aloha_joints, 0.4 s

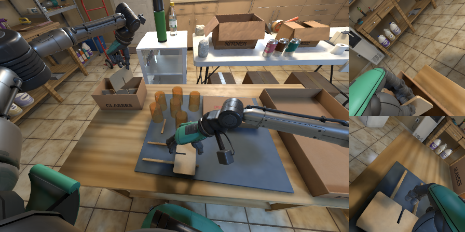R joints 88 30 -95 113 90 -49 -23, 345 81 50, 0 0 -100, -20 98 0, 84, tips 14 -3 124, 24 96 125, 7 97 125, -10 40 66, -22 39 59. L joints 109 49 -100 67 60 -98 102, 613 461 184, 1 1 -100, -5 -100 -1, 1, tips 15 -39 125, 24 -56 126, 6 -56 126, -10 -41 60, -21 -40 55. Torso joints 208. Base. Head 20 40. Camera 152 29 473, 60 26 -75, 34 -94 -6
[1.909, 0.861, -1.743, 1.168, 1.046, -1.715, 1.773, 0.02, 0.015, -0.039, 0.125, 0.024, -0.056, 0.126, 0.006, -0.056, 0.126, -0.010, -0.041, 0.060, -0.021, -0.040, 0.055, 1.532, 0.515, -1.655, 1.966, 1.574, -0.862, -0.402, 0.88, 0.014, -0.003, 0.124, 0.024, 0.096, 0.125, 0.007, 0.097, 0.125, -0.010, 0.040, 0.066, -0.022, 0.039, 0.059, 0.208, 0.000, 0.000, 0.000, 0.348, 0.698]

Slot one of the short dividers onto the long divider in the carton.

[1.860, 0.836, -1.740, 1.122, 1.038, -1.717, 1.852, 0.00, 0.015, -0.045, 0.123, 0.023, -0.053, 0.125, 0.006, -0.053, 0.125, -0.010, -0.041, 0.060, -0.021, -0.040, 0.055, 1.532, 0.516, -1.655, 1.967, 1.574, -0.862, -0.402, 0.87, 0.015, -0.003, 0.124, 0.024, 0.096, 0.125, 0.007, 0.097, 0.125, -0.010, 0.040, 0.066, -0.022, 0.039, 0.059, 0.208, 0.000, 0.000, 0.000, 0.347, 0.698]
